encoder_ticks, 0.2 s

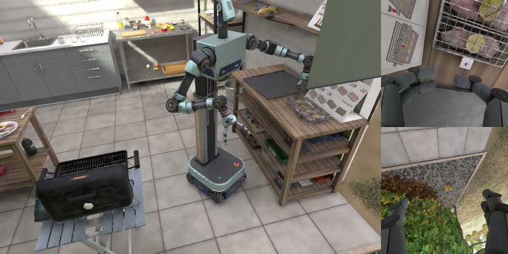R joints -19 33 136 19 -78 -32, 429 -299 961, 57 0 -82, 46 83 32, 126, tips 0 -75 146, 12 74 147, -12 74 147. L joints -5 68 78 69 -80 60, 388 623 911, 0 1 -100, -32 -95 -1, 28, tips 0 23 130, 12 -22 131, -12 -22 131. Torso joints 784. Base. Camera 1102 -1241 1870, -61 53 -58, 69 73 -6
1827,2420,3599,2262,1162,1679,126,0,-75,146,12,74,147,-12,74,147,1985,2820,2937,2833,1138,2733,28,0,23,130,12,-22,131,-12,-22,131,784,0,0,2048

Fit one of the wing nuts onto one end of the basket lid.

1829,2421,3596,2264,1163,1679,126,0,-75,146,12,74,147,-12,74,147,1990,2817,2937,2829,1134,2733,28,0,23,130,12,-22,131,-12,-22,131,784,-30,46,2049
